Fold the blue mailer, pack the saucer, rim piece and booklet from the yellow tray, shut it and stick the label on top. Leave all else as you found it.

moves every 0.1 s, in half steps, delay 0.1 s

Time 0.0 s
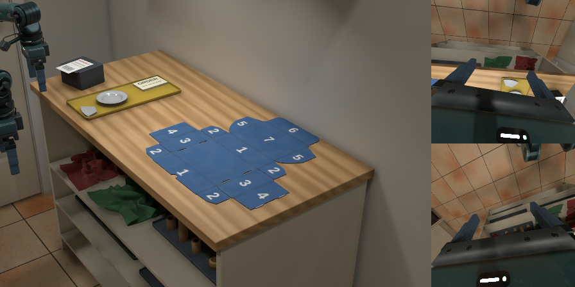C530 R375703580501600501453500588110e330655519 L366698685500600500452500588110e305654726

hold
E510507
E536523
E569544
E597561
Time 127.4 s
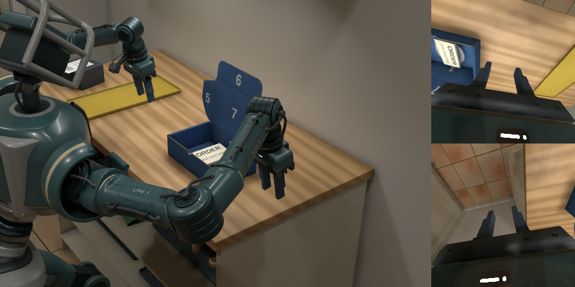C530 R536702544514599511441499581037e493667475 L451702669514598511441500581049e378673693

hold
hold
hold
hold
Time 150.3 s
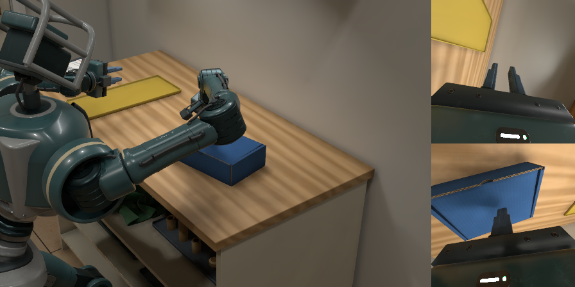C530 R501715641497593537423474558000e506658546 L416705725556518581510402515024e312691668

R582468470493502504500e505498481 L377498554500512500500
R584474469493500504500e506504490 L382496560500510500500
R584478469493500504500 L390496565500510500500
R580482471492500502500 L394496568500512500500
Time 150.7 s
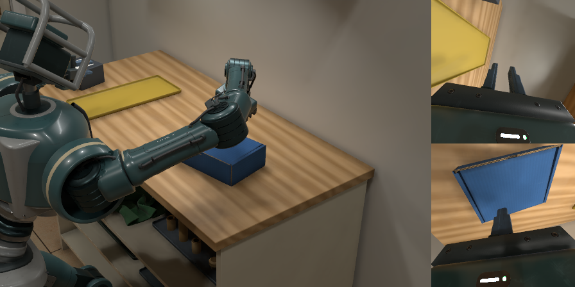C530 R517709635495594533424475560000e507658543 L394705736561518577511402514024e300691651

R574482472492500502500 L394496568502510499500
R563486477 L394498568
R546492484497502502500 L401500564
R523498491 L412502559
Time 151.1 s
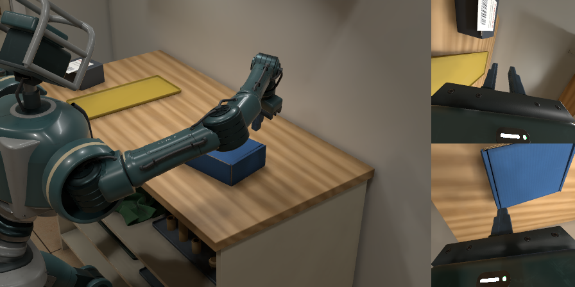C530 R532706629493595529425476561000e508661544 L369704752565517574512402513024e298678647

R506500499 L428502554
L445504549
L466504537
L485504518
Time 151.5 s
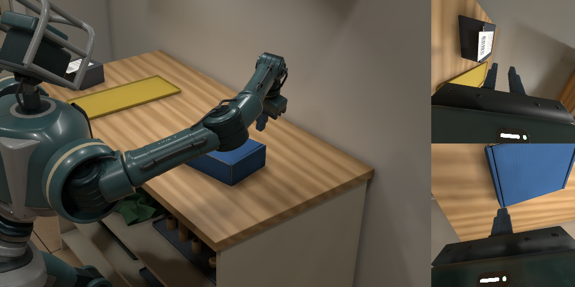C530 R533706629493595529425476562000e508661544 L357704761566517573512402513024e300676651

hold
hold
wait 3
R499498503
hold
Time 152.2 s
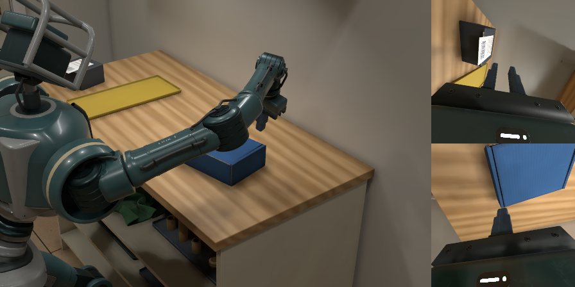C530 R533706629493596529425476562000e508661544 L356705762565517574512402513024e300676652

hold
hold
L504528502
L506558506
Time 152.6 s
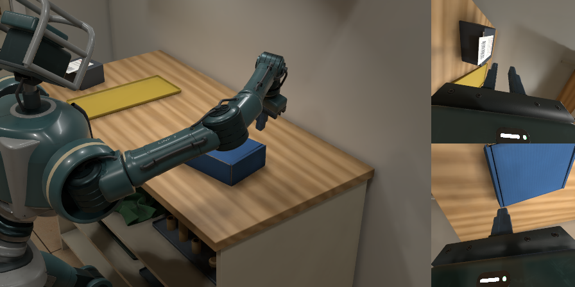C530 R533706629493595529425476562000e507661545 L356705762565517574512402513024e300676652

L507570508
L510564508
L514550515
L520538523
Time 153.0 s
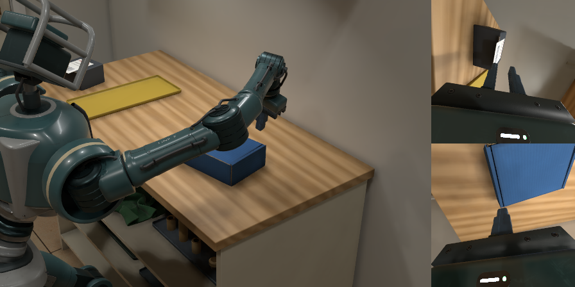C530 R533706629493595529425476562000e507661545 L357717764565517574512401513024e302684655

L521520524
L521508524
L521502524
L520502523
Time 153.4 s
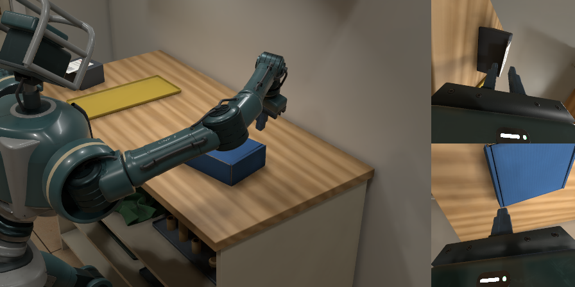C530 R533706629493595529425476562000e507661545 L362723769566517574512401513024e306688662

L514500515
hold
hold
L499500498500500500476
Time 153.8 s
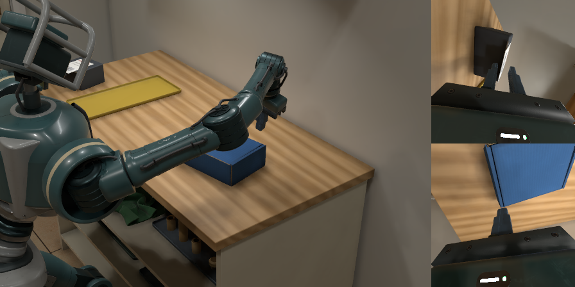C530 R533706629493596529425476562000e507661545 L365723772565517574512402513024e308688664

hold
L500500500
hold
hold
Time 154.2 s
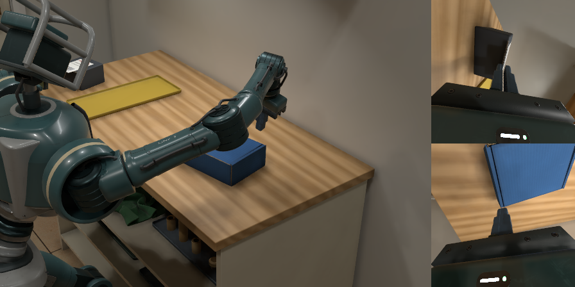C530 R533706629493596529425476562000e507661545 L365723772565517574512402513001e308688664

hold
L495494496
L489484490
L483472480
